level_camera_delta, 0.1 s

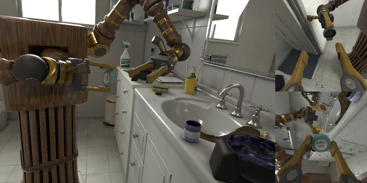R -87 122 552, 77 16 62, -7 98 -16, 53. L 21 108 584, -71 39 -58, -63 1 78, 84. Camera 285, 2 27 96, 100 -9 0

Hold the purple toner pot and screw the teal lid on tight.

R490495494481491511491 L565513480492486507500
